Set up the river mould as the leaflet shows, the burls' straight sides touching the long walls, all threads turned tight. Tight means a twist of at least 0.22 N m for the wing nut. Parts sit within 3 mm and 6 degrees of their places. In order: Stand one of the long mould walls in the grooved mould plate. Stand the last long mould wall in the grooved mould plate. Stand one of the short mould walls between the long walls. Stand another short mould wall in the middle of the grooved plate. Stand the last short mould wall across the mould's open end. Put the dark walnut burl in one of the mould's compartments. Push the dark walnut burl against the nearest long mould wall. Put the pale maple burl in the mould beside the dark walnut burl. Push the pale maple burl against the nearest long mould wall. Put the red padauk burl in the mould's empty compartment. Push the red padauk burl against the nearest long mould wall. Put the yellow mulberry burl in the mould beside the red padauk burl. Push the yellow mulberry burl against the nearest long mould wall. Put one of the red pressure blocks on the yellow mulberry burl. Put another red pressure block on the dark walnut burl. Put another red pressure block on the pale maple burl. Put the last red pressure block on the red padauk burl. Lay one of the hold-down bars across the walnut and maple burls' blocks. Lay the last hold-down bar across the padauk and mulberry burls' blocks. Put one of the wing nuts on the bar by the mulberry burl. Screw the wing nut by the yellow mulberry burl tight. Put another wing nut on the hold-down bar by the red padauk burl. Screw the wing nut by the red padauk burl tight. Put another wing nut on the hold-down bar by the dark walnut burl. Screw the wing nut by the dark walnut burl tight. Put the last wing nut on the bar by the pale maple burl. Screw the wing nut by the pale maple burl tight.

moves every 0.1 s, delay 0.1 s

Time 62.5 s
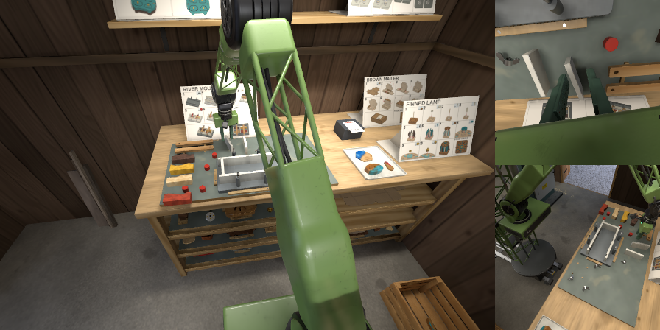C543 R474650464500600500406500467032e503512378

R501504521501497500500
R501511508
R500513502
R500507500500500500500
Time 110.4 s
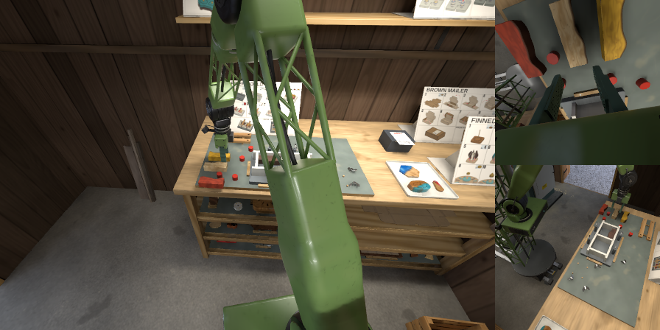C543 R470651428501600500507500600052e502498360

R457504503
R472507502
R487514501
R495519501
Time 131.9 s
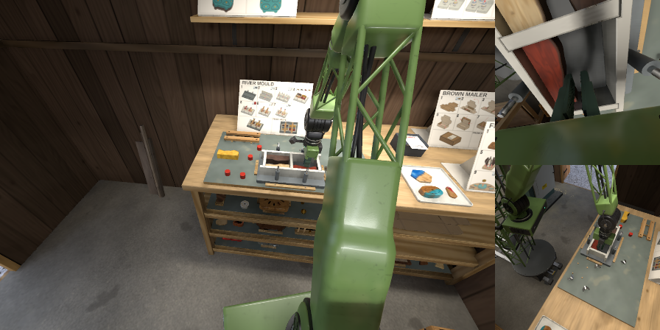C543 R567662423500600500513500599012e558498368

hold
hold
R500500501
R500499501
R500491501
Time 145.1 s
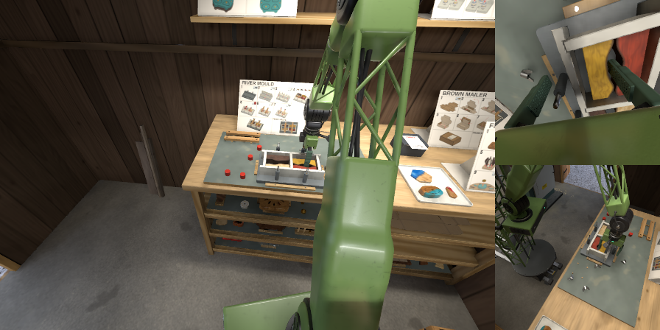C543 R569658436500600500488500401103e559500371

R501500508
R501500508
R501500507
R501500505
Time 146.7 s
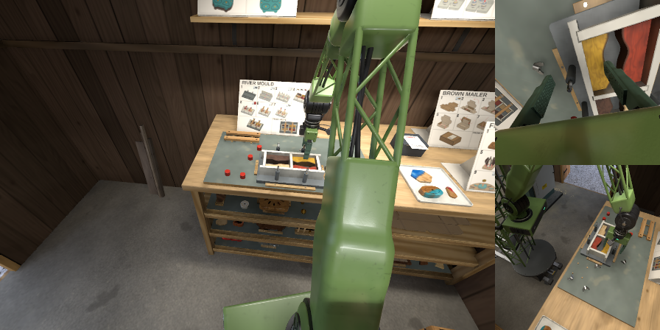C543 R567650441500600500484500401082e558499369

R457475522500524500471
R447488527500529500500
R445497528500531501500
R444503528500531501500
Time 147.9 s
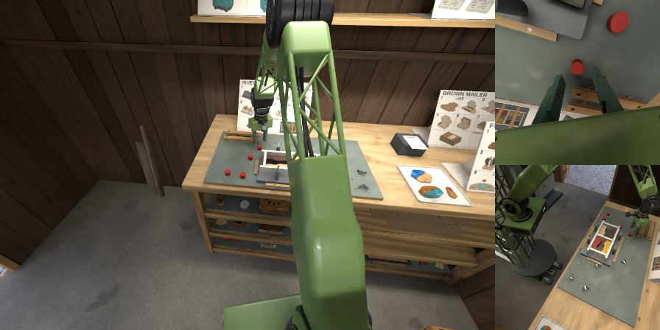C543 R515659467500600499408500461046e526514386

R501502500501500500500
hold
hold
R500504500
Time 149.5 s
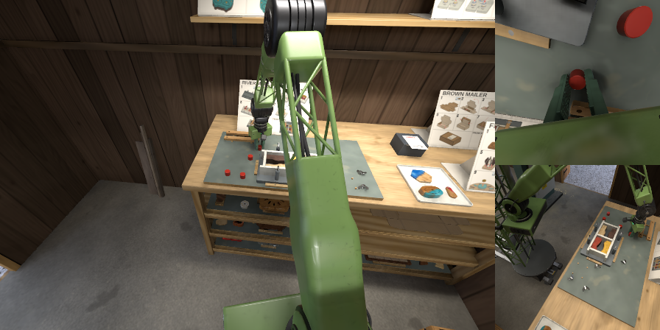C543 R515670467500600500408500461024e526519392

R500499500
R500495500
R502488499500501500500
R510474493500503500500
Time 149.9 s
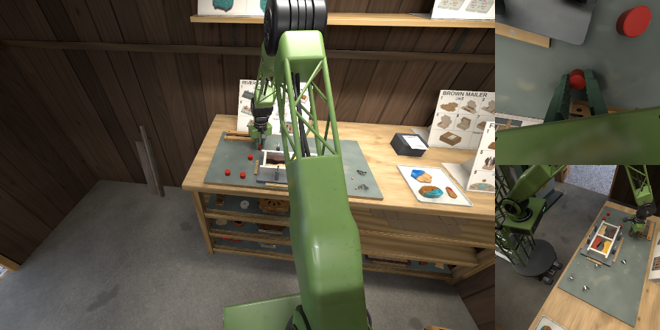C543 R515669467500600500408500461024e526519391

R520460485500506500500
R534451475500510500500
R545450468499513500500
R551455464499515500500
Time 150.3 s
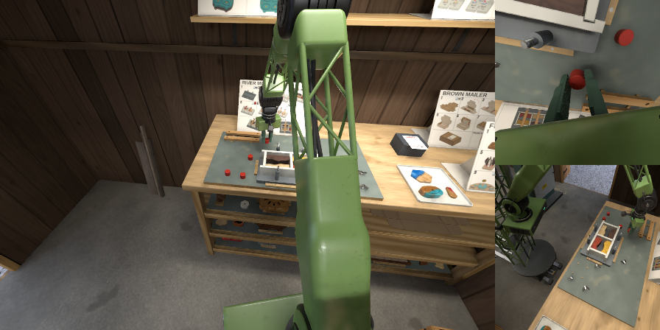C543 R526651459500600501404500472024e532508380

R551463464499516500500
R551478463499516500500
R551491463499515499500
R549502465499514499500
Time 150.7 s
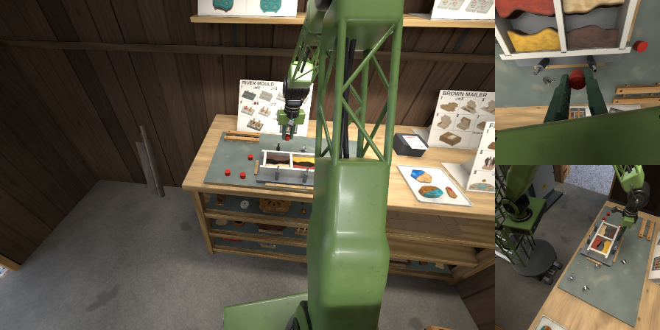C542 R548638443499600500400499495024e544494363

R545509469500513500500
R532522478500510500500
R517531488499506499500
R507528496499502499500
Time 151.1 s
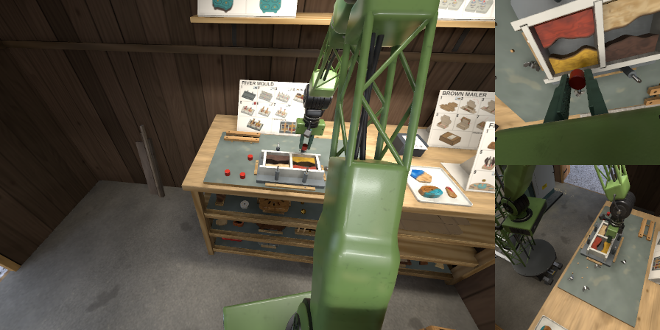C542 R564644432499600500401499512024e555491359

R503518498
R500507499
hold
hold
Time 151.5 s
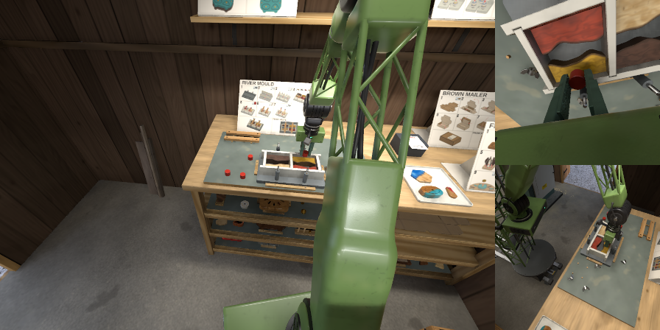C543 R565651431500600500401500513024e556494363

hold
R500503500
R500506500
R500509500
R500510500
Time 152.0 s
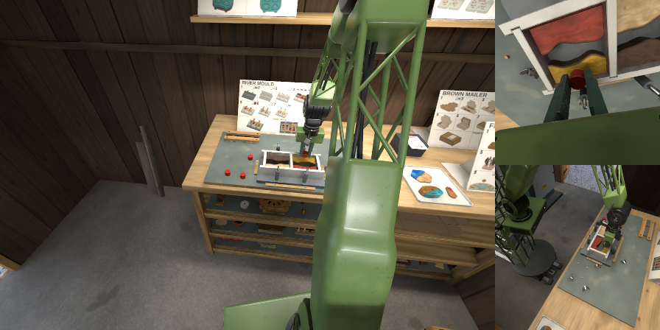C543 R565652431500600500401500513024e556495364

R500511500
R500510500
R500507500
R500504500
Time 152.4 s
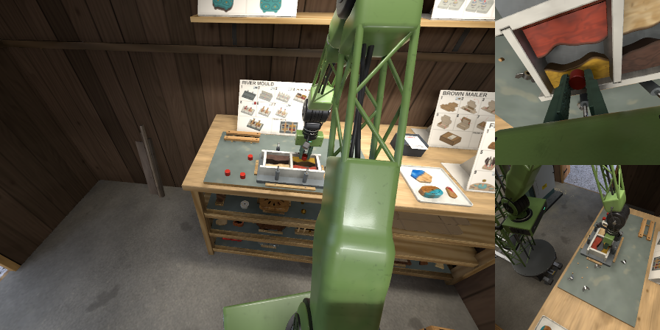C543 R565657431500600500401500513024e557497368

hold
hold
R500501500500500500513
hold
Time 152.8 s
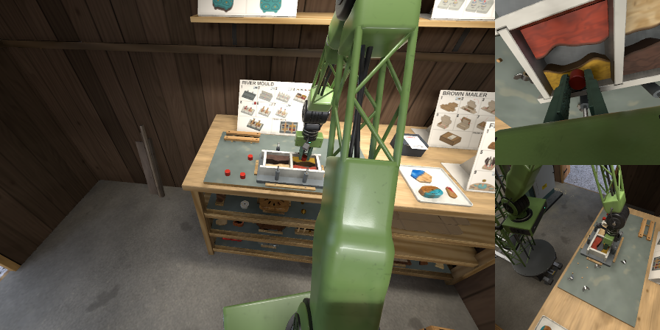C543 R565658431500600500401500513024e557498368

hold
hold
R500496500
R500488500
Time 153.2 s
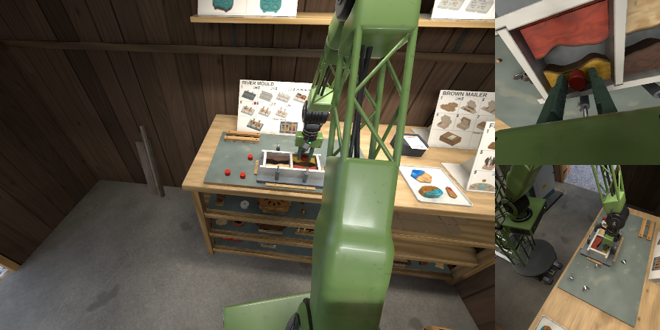C543 R565658431500600500401500513037e557498368

R494477501500499500508
R485466503500496500500
R470467507500493500500
R454481512500489500500
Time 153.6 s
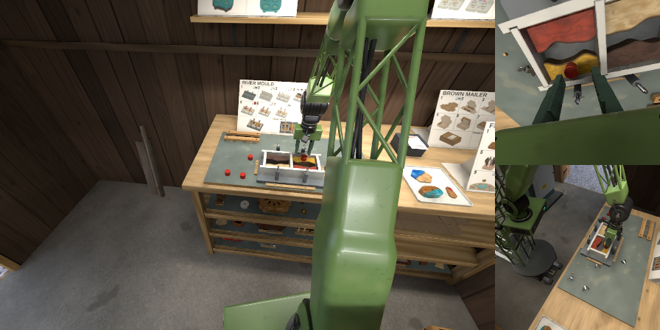C543 R561647432500600500400500509045e554493362

R443495516500486500500
R440499516500485500500
R440500515500486501500
R439501516500486501500
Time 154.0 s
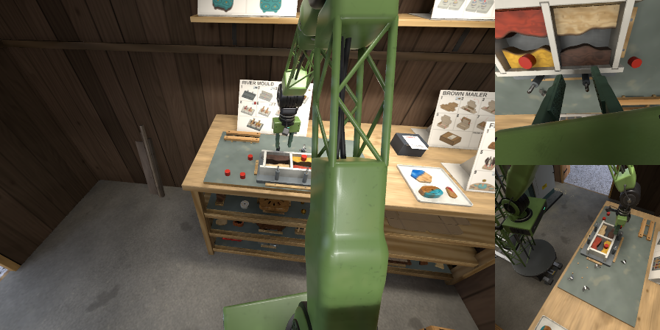C543 R537643438501600500401500489045e541493362

R439508516500485500500
R440517516501485500500
R448528514500488501500
R462533510500491501500
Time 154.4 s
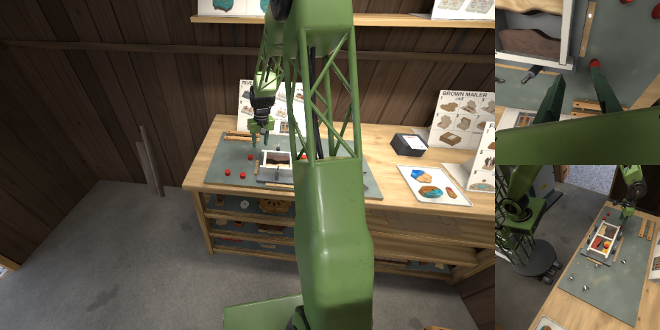C543 R511649445501600500405501468045e526498368

R478530505500494501500
R491520502
R499510501
hold
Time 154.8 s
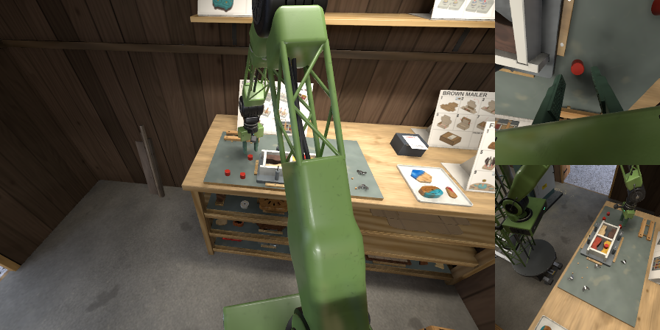C543 R503659447500600500408500461045e519506376

hold
hold
hold
R500505500
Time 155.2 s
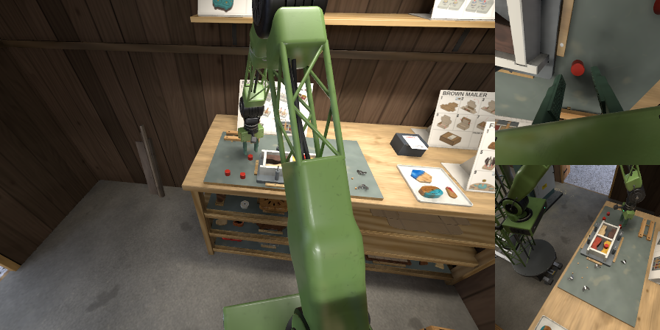C543 R503660447500600500408500461045e519506377

R500510500
R500518500
R500522499
R500520500
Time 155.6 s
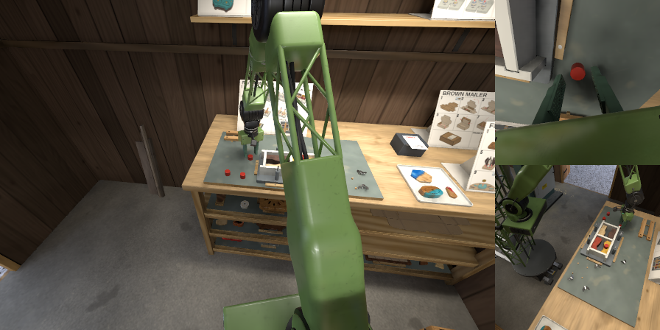C542 R503665447500600500408500461045e518508379

R500513500
hold
R500502500501500500460
R500500500501500500460
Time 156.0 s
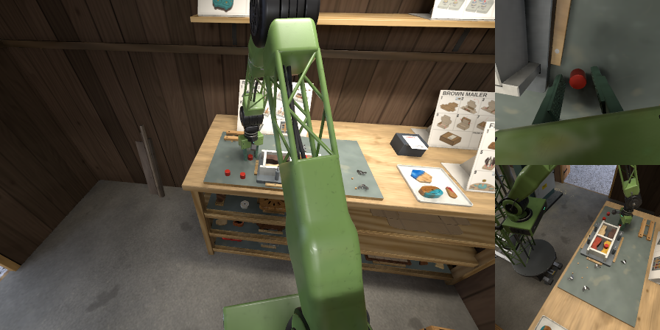C543 R503670447500600500408500461045e517512383

R500500500500500500460
R500500500500500500465
hold
hold
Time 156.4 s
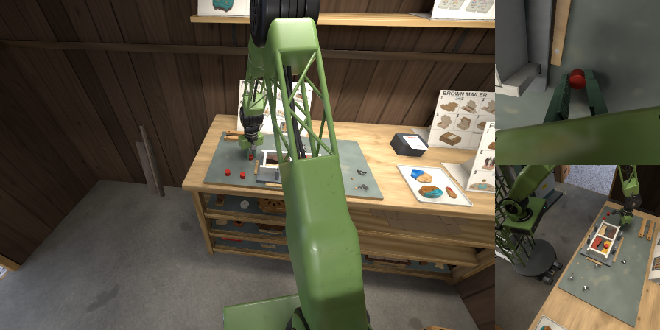C543 R503670447500600501408500461024e517512383

R500499500
R500495500
R500489500
R500475500
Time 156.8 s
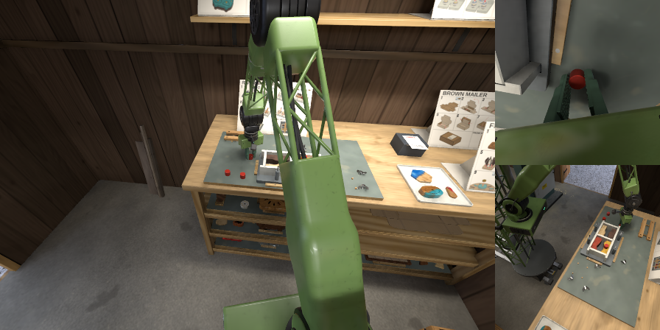C543 R503669447500600500408500461024e517511382

R501462500500501500500
R510456496499505500500
R521460492499509500500
R536473486500516500500
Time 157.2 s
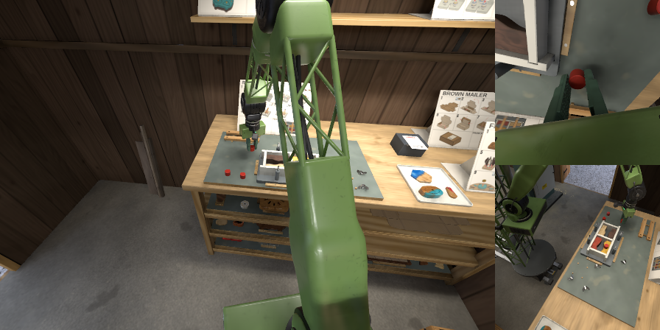C543 R506653446500600500406500466024e520503374

R549486481500523499500
R555495480499525500500
R552499481499524500500
R539500485500518499500
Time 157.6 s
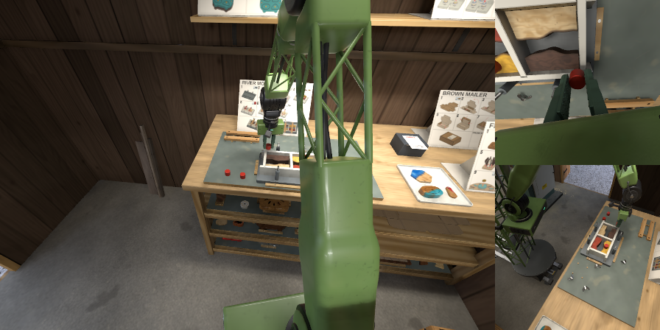C543 R526647439499600500400499498024e532496365

R524502491500511499500
R511507496500505500500
R504513499500502500500
R500510500
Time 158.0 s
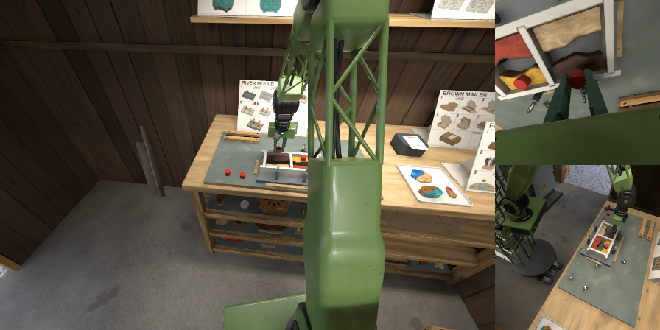C543 R536649435500600500401500513024e539494364

hold
hold
hold
R500503500
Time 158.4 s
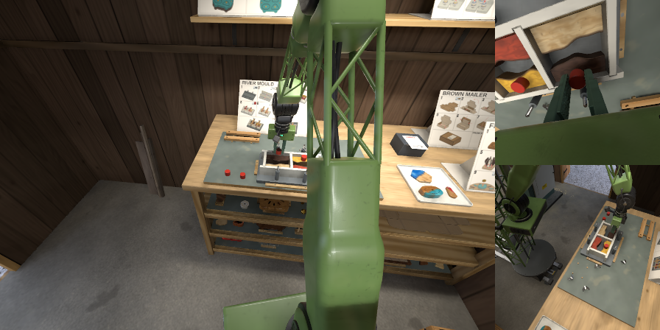C543 R536651435500600500401500513024e539495365

R499506499
R499509499
R500509499
R500510500
